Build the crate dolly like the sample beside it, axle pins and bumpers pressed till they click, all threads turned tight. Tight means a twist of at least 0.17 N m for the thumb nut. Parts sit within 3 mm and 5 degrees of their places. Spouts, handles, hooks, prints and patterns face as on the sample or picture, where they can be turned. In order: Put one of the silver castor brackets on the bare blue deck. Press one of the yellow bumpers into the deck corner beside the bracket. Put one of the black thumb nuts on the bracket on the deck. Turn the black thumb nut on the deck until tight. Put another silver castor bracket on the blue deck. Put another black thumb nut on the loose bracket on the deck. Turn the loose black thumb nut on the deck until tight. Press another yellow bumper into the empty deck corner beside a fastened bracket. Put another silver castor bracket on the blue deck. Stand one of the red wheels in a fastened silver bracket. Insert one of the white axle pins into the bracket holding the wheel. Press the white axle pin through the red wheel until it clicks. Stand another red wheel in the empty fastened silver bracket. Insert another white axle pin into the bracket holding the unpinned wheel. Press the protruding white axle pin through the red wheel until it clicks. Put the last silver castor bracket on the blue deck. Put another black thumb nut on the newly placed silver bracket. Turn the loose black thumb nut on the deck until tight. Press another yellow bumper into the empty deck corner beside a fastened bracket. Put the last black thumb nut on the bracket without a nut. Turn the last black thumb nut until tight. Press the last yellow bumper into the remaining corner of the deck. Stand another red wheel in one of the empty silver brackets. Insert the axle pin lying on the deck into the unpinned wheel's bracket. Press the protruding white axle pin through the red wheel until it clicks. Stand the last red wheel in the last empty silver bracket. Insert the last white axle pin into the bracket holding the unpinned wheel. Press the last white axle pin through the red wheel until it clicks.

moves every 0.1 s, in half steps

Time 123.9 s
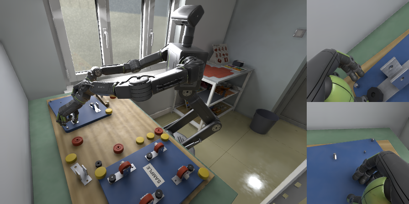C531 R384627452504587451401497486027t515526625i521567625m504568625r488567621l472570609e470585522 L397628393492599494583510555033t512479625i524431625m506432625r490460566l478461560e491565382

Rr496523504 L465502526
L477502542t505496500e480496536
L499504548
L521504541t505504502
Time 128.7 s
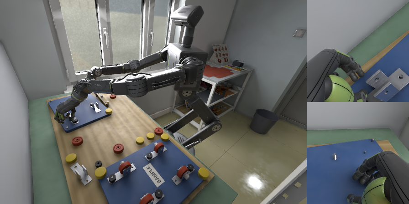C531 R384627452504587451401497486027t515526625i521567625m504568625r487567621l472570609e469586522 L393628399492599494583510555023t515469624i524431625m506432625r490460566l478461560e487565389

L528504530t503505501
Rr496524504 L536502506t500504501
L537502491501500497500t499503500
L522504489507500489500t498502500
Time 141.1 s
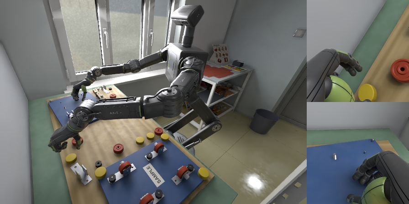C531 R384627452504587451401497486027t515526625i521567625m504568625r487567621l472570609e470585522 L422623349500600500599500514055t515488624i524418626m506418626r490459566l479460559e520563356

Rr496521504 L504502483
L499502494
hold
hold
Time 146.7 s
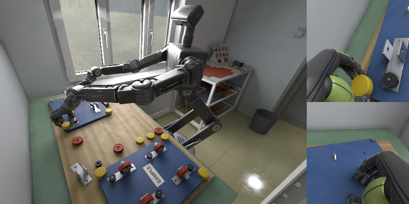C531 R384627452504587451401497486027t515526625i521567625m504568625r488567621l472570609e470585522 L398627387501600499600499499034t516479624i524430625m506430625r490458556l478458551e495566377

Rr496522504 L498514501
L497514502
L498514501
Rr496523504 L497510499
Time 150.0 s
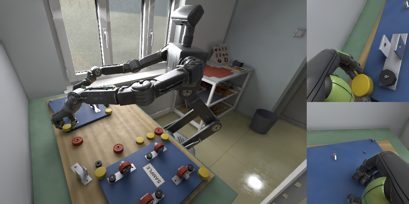C531 R384627452504587451401497486027t515526625i521567625m504568625r487567621l472570609e470585522 L398630387501600499600499499043t515484624i525426625m505426625r489457556l478458551e495567378

Lt499506500i499488500m501490500r500501504l500501503
L497492502t500503500i499495500m501495500r500502507l501502505
Rr496523504 L497482499t500499500m501500500l500501503
L503474493503498501500r500500504
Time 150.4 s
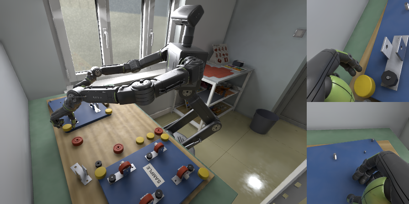C531 R384627452504587451401497486027t515526625i521567625m504568625r487568621l472570609e470585522 L398628387501600499600499499054t515488625i523418626m506419625r490460563l478461556e495566378

L509472485504494502500t500494500i500505500m500505500r500500504l501500504
L520472471506488501500m500505500
L530476458508482502500i500505500l501500502
Rr496522504 L539484445510476505500t501491499i500505499m500504499r500500499
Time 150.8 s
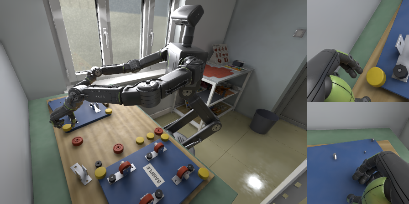C531 R384627452504587451401497486027t515526625i521567625m504568625r487568621l472570609e470585522 L403622380498600504600502510044t515482625i523424626m506424625r490460566l479461560e501564370

L547492436513472506500t500500499i500501500m500501500r501500500
L553496430516472507500t500501500e567492445
L555498429516470507500
Rr497522504 L555500429516470507500
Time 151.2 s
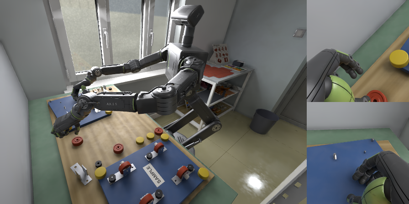C531 R384627452504587451401497486027t515526625i521567625m504568625r487568621l472570609e470585522 L415621365490599514595505532042t515482624i523424626m506425625r491460566l479461559e515562358

L553500430513470506500r499500500
L552500428513470506500
L553500430516470507500
Rr496521504 L555500429516470507500
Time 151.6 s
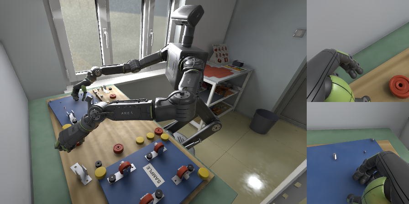C531 R384627452504587451401497486027t515526625i521567625m504568625r488568621l472570609e470585522 L426621351482596520586505551043t515482624i523424626m506425625r490460566l479461559e530562351

L555498429515470505500
L553500430515470505500
L552500431514470508500
L547500439511474507500
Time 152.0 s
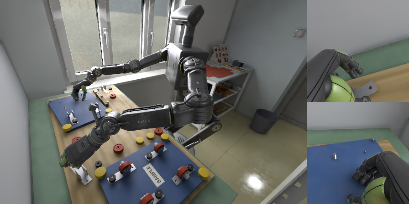C531 R384627452504587451401497486027t515526625i521567625m504568625r488568621l472570609e470585522 L439620334470592526570503571043t515482624i523424626m506425625r490460566l479461559e543561347

L539500448509478504500
Rr496520504 L527500460508482502500
L520500471507488503500
L508500486503494501500
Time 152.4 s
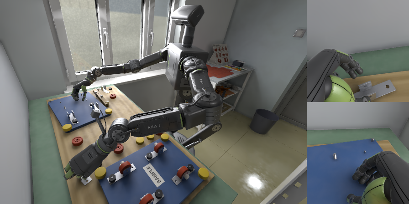C531 R384627452504587451401497486027t515526625i521567625m504568625r488568621l472570609e470585522 L445620326465589527561500579043t515482624i523424626m506425625r490460566l479461559e550560346

hold
Rr496519504
hold
L497500502500500500500
hold
L497506502
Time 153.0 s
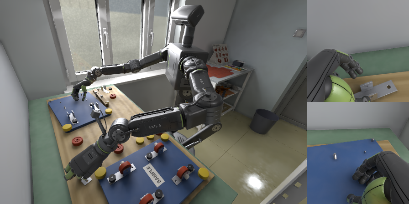C531 R384627452504587451401497486027t515526625i521567625m504568625r487568621l472570609e470585522 L445620326465590527561500579043t515482624i523424626m506425625r490460566l479461559e550559346

Rr496518504 L493514504
L491524505
L490532506
L488536507e485502502
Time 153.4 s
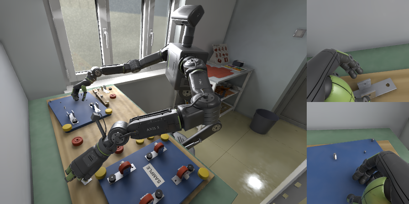C531 R384627452504587451401497486027t515526625i521567625m504568625r487568621l472570609e470585522 L444624327465590527561500579043t515482624i523424626m506425625r490460566l479461559e548561347

Rr497518505 L488536507e483504503
L490528506
Rr497517504 L493522504502500499500
L493514504
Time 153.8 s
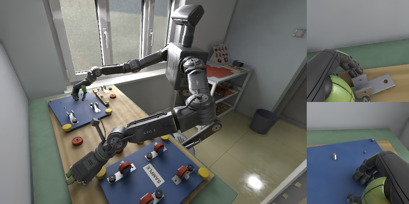C531 R384627452504587451401497486027t515526625i521567625m504568625r488567622l472570609e470585522 L443630328465589528561500579043t515482624i523424626m506425625r490460566l479461559e545562347

Rr497518504 L495506503500500500500
hold
Rr496519504
Lt500495500i500505500m500505500
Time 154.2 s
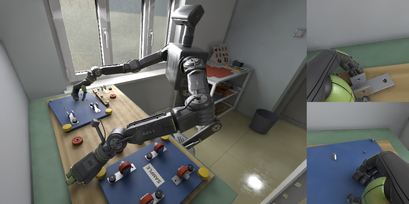C531 R384627452504587451401497486027t515526625i521567625m504568625r488567622l472570609e470585522 L443631328465589528561500579042t515482624i523424626m506425625r490460566l479461559e545562347

hold
Lt500495500i500506500m500505500
Lt500496500i500506500m500505500
Lt500496500i500506500m500505500
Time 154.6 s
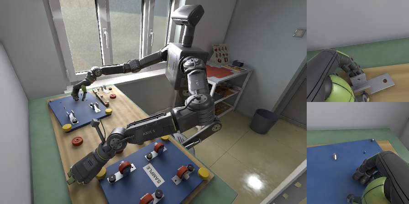C531 R384627452504587451401497486027t515526625i521567625m504568625r488567622l472570609e470585522 L443631328465589528561500579029t515476624i524432626m506432625r490460566l479461559e545562347

Rr496520504 Lt500496500i500506500m500505500
Lt499500500i500501500m500501500
Lt501487497i499506498m500505498r500500499l500500499
Lt502473491i498513496m500511495r500500497l500500497
Lt504465486i498517494m499516493
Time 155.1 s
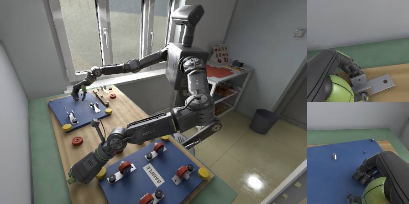C531 R384627452504587451401497486027t515526625i521567625m504568625r488567622l472570609e470585522 L443631328465589528561500579024t515473624i523434626m506434625r490460564l479461557e545562347

Li498517494r500500497l501500497
Rr496520503 Lt503467487i498519494m499517493r500500497
Ll501499498
Rr496521503 Lr500500497l500499498
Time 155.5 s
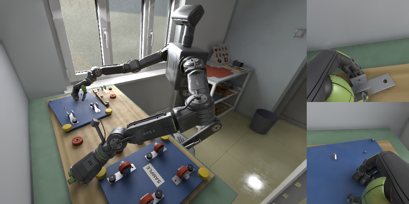C531 R384627452504587451401497486027t515526625i521567625m504568625r487568621l472570609e470585522 L443631328464589528561500579023t515473624i524435626m506435625r490460561l479460555e545562347

hold
R504526502r496520504 L497496502t504466486i497518493r500499497l500500498
R504516502 L497486502
R503500505 L495472503r500499498l500499498
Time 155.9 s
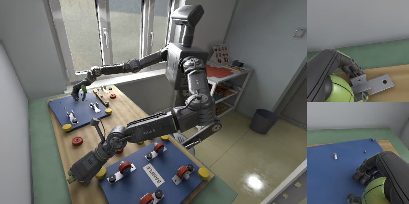C531 R385627452505587451401498486027t515526625i521567625m504568625r487570622l472570609e470585522 L443629328465589528561499579023t515473624i524435625m506435625r490459558l479460553e546562347

R503480505 L494458509
R508462509499498498500r498515502 L491444520
R519446516502496499500r501497499 L489430532r500499499
R534444529506494501500r503484497 L486430546
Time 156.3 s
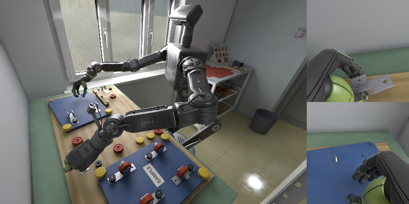C531 R387619455507588452401499485027t515526625i521567625m504568625r485583625l472570609e469585527 L440618332465589528561499579023t515473624i524435625m506435625r490458557l478459551e547559347

R547450539507492503500r503483497e500506566 L478440563500502500500
R560462548511492503500e505508577 L468454578500504500500r499499499
R570470558514490503500r501495499 L463468586
R578474562517488504500 L462480591500502500500
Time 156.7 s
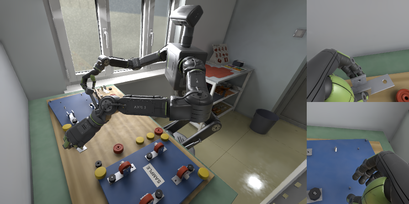C531 R400611466506592461402498478027t515526625i521567625m504568625r488568622l472570609e470587544 L433609349465590528562499578023t515473624i524435625m506435625r490458556l478459551e543559347

R580474566517488504500 L461490594500504500500e451502511
R582474565517488504500 L461494597e446500515
R582476565517488504500 L459496598501504502500
R582476565517488504500 L459498598
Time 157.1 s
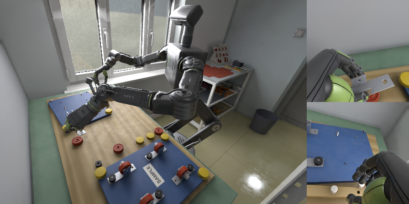C531 R418607480505596473405497470027t515526625i521567625m504568625r488568622l472570609e475588561 L424609370466589529564500576023t515473624i524435625m506435625r489458556l478459551e531560350

R580474566517486504500 L461498597500502500500
R582476565517486504500 L461498597500502500500
R582476565517488504500 L461496597500504500500e431506537
R582476565517488504500 L461496597e430504543
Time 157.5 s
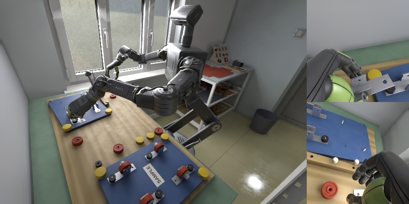C531 R433602493503599484407497462027t515526625i521567625m504568625r488568622l472570609e482584576 L416609388467589530566499575023t515473624i524435625m506435625r489458556l478459551e517562357

R580474566517488504500 L461496597498502501500e430502547
R575478562514490503500 L461498597500504500500
R566480554513490502500 L460496595
R554482542511492503500e528470539 L461496597
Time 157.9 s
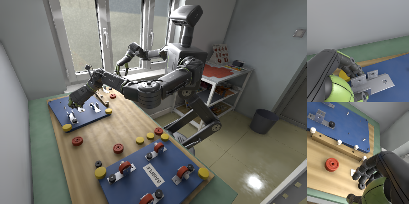C531 R450598507500600496411499454027t515526625i521567625m504568625r488568622l472570609e490579589 L406609412467590530567499574023t515473624i524435625m506435625r489458556l478459551e503563368

R540486532508494502500e523472530 L461498597500502500500
R526492519504496500500 L460496595498504501500
L460496595
R503496501 L461498594501502502500e451498581
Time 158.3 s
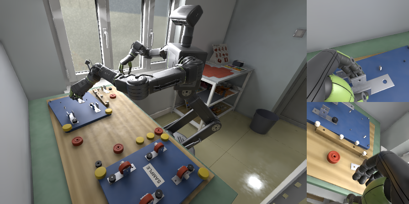C531 R455597511500600499412500452027t515526625i521567625m504568625r488568622l472570609e494575593 L396609433468590531569500573023t515473624i524436625m506435625r489458556l478459551e490564385

L463500593501504502500
L463506588
R503498498 L466516586500502500500
L470524577500502500500
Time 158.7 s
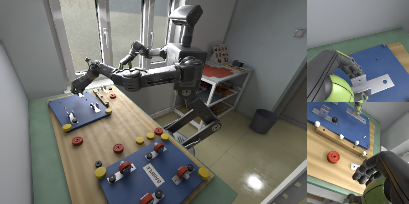C531 R454596511500600499412500453027t515526625i521567625m504568625r488568622l472570609e493575593 L389611450469590531570500571023t515473624i524436625m506435625r489458556l478459551e482565404

L475530562501502502500
L482530546
L487526532
L493518519
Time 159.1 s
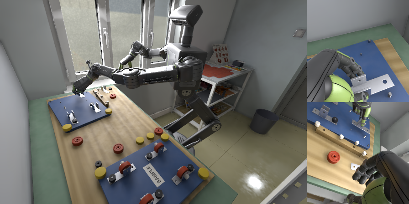C531 R455596511500600499412500452027t515526625i521567625m504568625r488568622l472570609e493575593 L384619463469589532571500570023t515473624i524436625m506435625r489458556l478459551e480569419

hold
hold
hold
hold
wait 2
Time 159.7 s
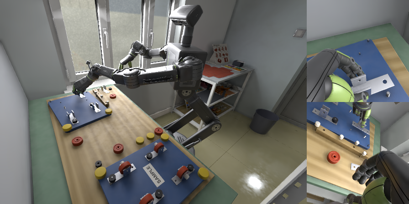C531 R455596511500600499412500452027t515526625i521567625m504568625r488568622l472570609e493575593 L383619463468589532571500571023t515473624i524436625m506435625r489458556l478459551e480569420

L505494497
R502498496 L507494496
hold
L503496498
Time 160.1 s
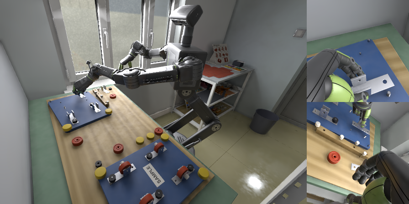C531 R454597511500600499412500452027t515526625i521567625m504568625r488568622l472570609e493575593 L384619463468589532571500571023t515473624i524436625m506435625r489458556l478459551e480569419

R502498499
hold
L506496501500502500500
L513498506504502500500e497496495
L517502508
L516504511506502499500t505465485
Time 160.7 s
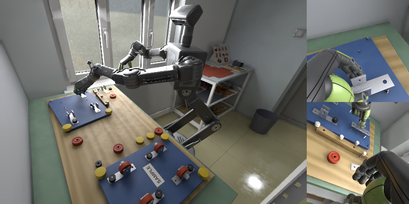C531 R454597511500600499412500452027t515526625i521567625m504568625r488568622l472570609e493575593 L386619464469589534571498570023t515473624i524436625m506435625r489458556l478459551e480569418

L515506509
L509506504503500501500
L504510500
L502510499
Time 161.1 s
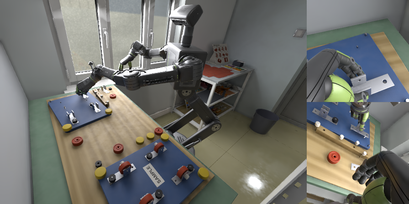C531 R454597511500600499412500452027t515526625i521567625m504568625r488568622l472570609e493575593 L387622466469588536572497570023t515473624i524435625m506435625r489458556l478459551e480571417

L502512499
L502514499
L503514498
L503512498
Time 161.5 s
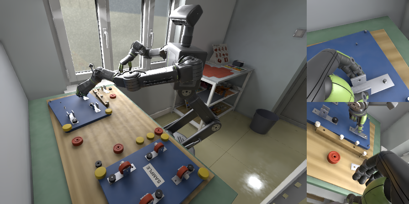C531 R454597511500600499412500452027t515526625i521567625m504568625r488568622l472570609e493575593 L387625466469588536572497570023t515473624i524435625m506435625r489458556l478459551e481572418

L503508498
L502500499
hold
hold
L502498499t502480494i498511497m500509497
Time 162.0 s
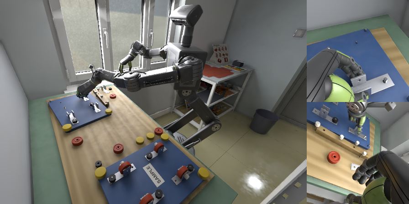C531 R454597511500600499412500452027t515526625i521567625m504568625r488568622l472570609e493575593 L387627466469588536572497570023t516473624i524435625m506435625r489458556l478459551e481573418

L502498499500502500500t500498500i500501500m500501500
Lt500502500i500498500m500498500
Lt500503500i500496500m500496500
Lt500507500i500492500m500491500r500501502l500500502
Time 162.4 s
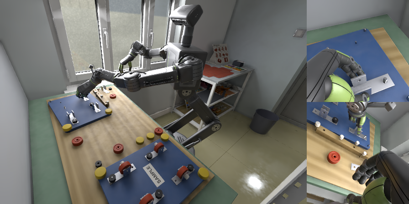C531 R455597511500600499412500452027t515526625i521567625m504568625r488568622l472570609e493575593 L387626466470588536572497569029t516476624i524433626m506432625r489458556l478459551e481573418

Lt499507500i500492500r500501504
L503490498t499504500i500496500m500496500l501502505
L503482498r500501506l501501503
L502474499t500499500
